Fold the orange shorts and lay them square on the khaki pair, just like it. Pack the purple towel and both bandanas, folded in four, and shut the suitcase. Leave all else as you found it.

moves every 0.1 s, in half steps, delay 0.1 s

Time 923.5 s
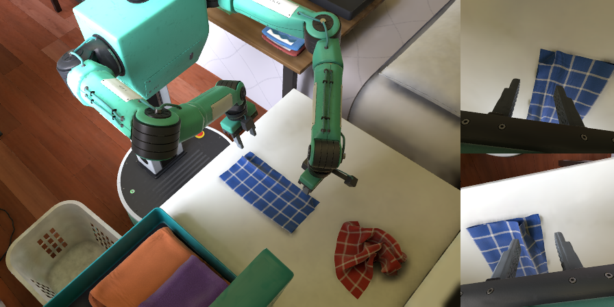C555 R494804475518598495569491572050e445702409 L541804432494598518431509428050e549731513

hold
L500498503
R501500502
hold
hold
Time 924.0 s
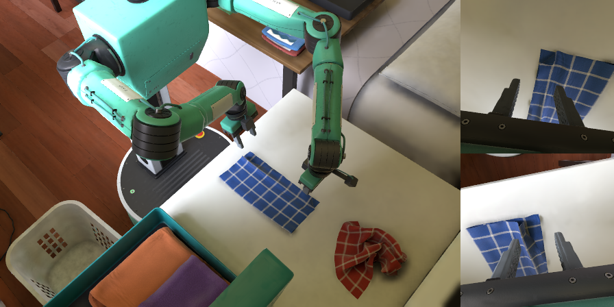C555 R494804475518598495569491572050e445702409 L541804432494598518431509428050e550731513

hold
R488516489498500507492
R481536477499500514485
R480546473499502517500
R481544474499502514500
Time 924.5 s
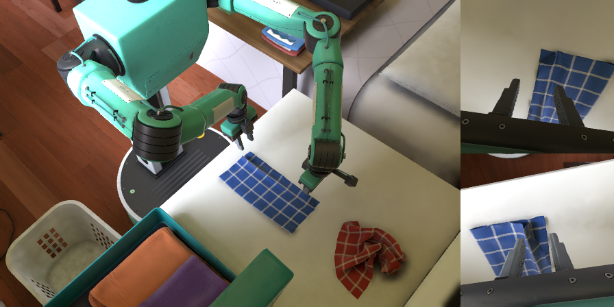C555 R492808473513599494569495572035e445704408 L541804432494598518431509428050e550731513

R487538485499500508500
R493534495
R498532501
R498528501
R498516501
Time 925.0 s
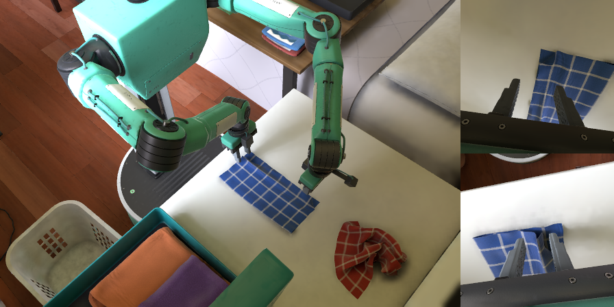C555 R489819469506600494570500572035e446711407 L541804432494598518431509428050e550731513

R498506501
hold
R498498501500500500493
hold
hold
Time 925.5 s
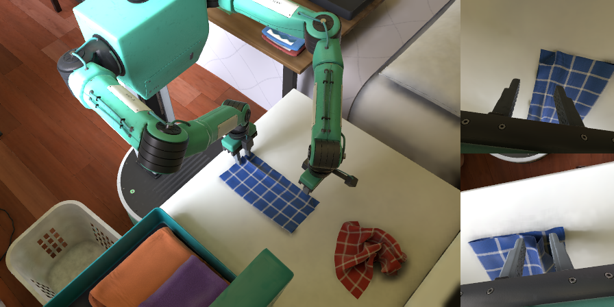C555 R490821469506600494570500572028e447713407 L541804432494598518431509428050e550731513

hold
R498498501500500500493
hold
R498498501500500500493
hold
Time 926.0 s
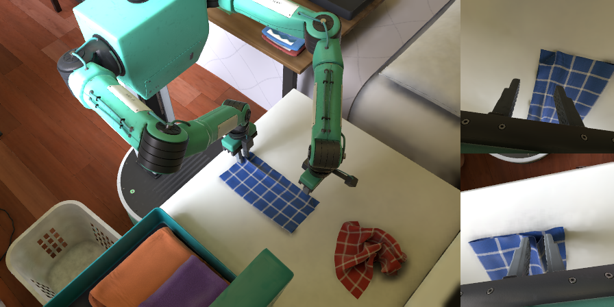C555 R490821469506600494570500572014e447713407 L541804432494598518431509428050e550731513

R498498501500500500493
R498498501500500500493
R498500501500500500505
hold
R498498501500500500495
hold
